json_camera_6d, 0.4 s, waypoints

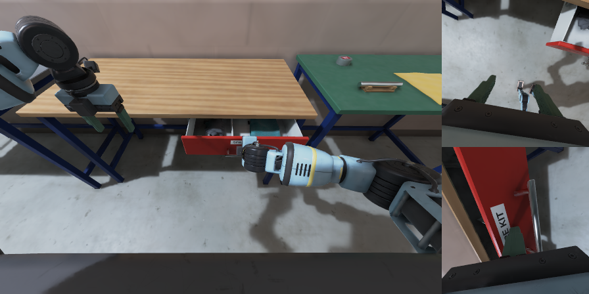R 104 -2 646, -1 -17 99, 0 99 17, 0. L -308 -58 428, 0 61 79, 100 1 0, 80. Base. Head 0 52. Camera 1254, 0 -62 -78
{"right": {"position": [0.104, -0.002, 0.646], "rotation": [1.000, -0.002, 0.009, 0.001, 0.985, 0.171], "gripper": 0.000}, "left": {"position": [-0.308, -0.058, 0.428], "rotation": [0.006, -0.791, 0.611, 1.000, 0.005, -0.003], "gripper": 0.080}, "base": [0.000, 0.000, 0.000], "head": [-0.001, 0.901]}

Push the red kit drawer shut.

{"right": {"position": [0.102, -0.055, 0.686], "rotation": [1.000, -0.004, 0.006, 0.002, 0.932, 0.363], "gripper": 0.000}, "left": {"position": [-0.309, -0.058, 0.429], "rotation": [0.006, -0.791, 0.612, 1.000, 0.005, -0.003], "gripper": 0.080}, "base": [0.000, 0.000, 0.000], "head": [-0.002, 0.901]}
